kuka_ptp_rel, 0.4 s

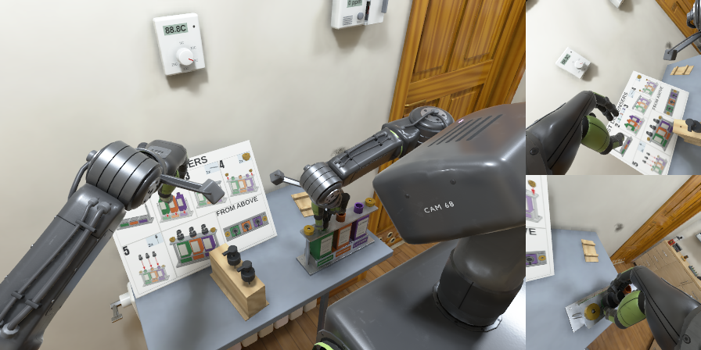R joints 102 24 -96 119 80 -115 145, 403 -110 1049, 0 0 -100, 58 -81 -1, 24, tips 14 27 123, 23 66 125, 6 66 125, -11 43 56, -22 42 51. L joints 122 70 -81 123 88 -66 19, 442 223 1268, 43 1 -90, -73 59 -35, 31, tips 15 -24 124, 24 -70 125, 6 -70 125, -10 -40 66, -21 -39 60. Torso joints 452. Base. Camera -63 295 1625, 73 -37 -58, -48 -87 -4

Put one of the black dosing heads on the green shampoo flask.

R: PTP_REL {A1 5.54, A2 1.43, A3 -3.93, A4 3.56, A5 0.17, A6 6.04, A7 -4.96}
R: GRIP(27.6)
R: SET_thumb({thumb_x -4.8, thumb_y -21.8, thumb_z 5.9})
R: SET_index({index_x 0.9, index_y 11.5, index_z 2.7})
R: SET_middle({middle_x 0.0, middle_y 11.0, middle_z 3.0})
L: PTP_REL {A1 0.17, A2 0.07, A3 0.12, A4 0.20, A5 0.10, A6 -0.17, A7 0.13}
L: GRIP(31.5)
